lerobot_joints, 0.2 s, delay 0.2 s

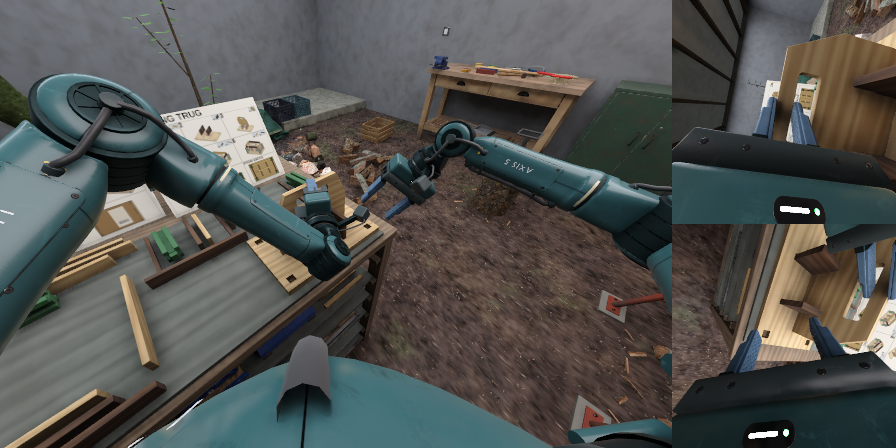R joints 77 49 -74 92 -77 68 -128, 529 -151 151, 14 56 -81, 19 79 58, 68. L joints 106 -4 -133 102 -162 99 46, 557 7 191, 99 12 0, 0 0 -100, 22. Torso joints 418. Base. Head -6 43. Camera 112 -8 491, 73 -7 -68, -10 -100 0
{"right_j1.pos": 77.1, "right_j2.pos": 49.3, "right_j3.pos": -74.0, "right_j4.pos": 92.3, "right_j5.pos": -77.1, "right_j6.pos": 67.5, "right_j7.pos": -127.9, "right_grip.pos": 61, "left_j1.pos": 105.6, "left_j2.pos": -3.5, "left_j3.pos": -133.3, "left_j4.pos": 102.3, "left_j5.pos": -161.5, "left_j6.pos": 98.8, "left_j7.pos": 46.2, "left_grip.pos": 20, "t1.pos": 417.5, "forward.pos": 0.0, "left.pos": 0.0, "turn_left.pos": 0.0, "pan.pos": -5.5, "tilt.pos": 43.0}

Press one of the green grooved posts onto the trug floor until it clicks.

{"right_j1.pos": 77.1, "right_j2.pos": 49.3, "right_j3.pos": -74.0, "right_j4.pos": 92.4, "right_j5.pos": -77.2, "right_j6.pos": 67.4, "right_j7.pos": -127.9, "right_grip.pos": 61, "left_j1.pos": 105.8, "left_j2.pos": -3.6, "left_j3.pos": -133.2, "left_j4.pos": 103.0, "left_j5.pos": -161.5, "left_j6.pos": 99.6, "left_j7.pos": 46.3, "left_grip.pos": 34, "t1.pos": 417.9, "forward.pos": 0.1, "left.pos": 0.1, "turn_left.pos": 0.0, "pan.pos": -5.5, "tilt.pos": 43.0}
